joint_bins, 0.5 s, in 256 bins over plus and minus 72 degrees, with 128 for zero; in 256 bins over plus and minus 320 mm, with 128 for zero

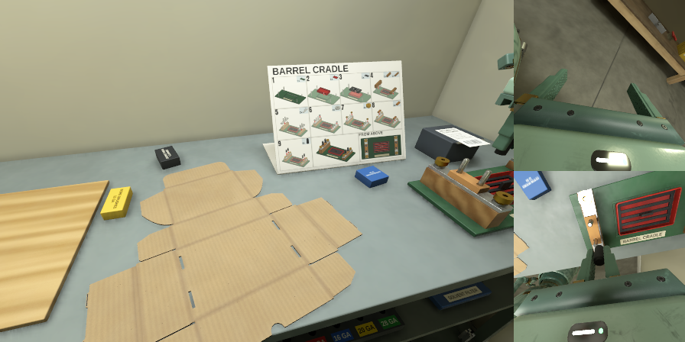R joints 150 67 -123 61 -130 134 -60, 497 -597 1027, 0 0 -100, 0 -100 0, 16. L joints 0 24 -46 32 78 -77 43, -113 357 384, -86 -8 -51, -27 91 31, 110. Torso joints 189. Base. Head -14 34. Camera 222 -22 1239, 80 -20 -56, -25 -97 0

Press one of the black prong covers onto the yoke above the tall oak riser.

127 131 129 133 128 127 132 0 128 128 128 128 128 128 128 255 128 128 128 128 128 128
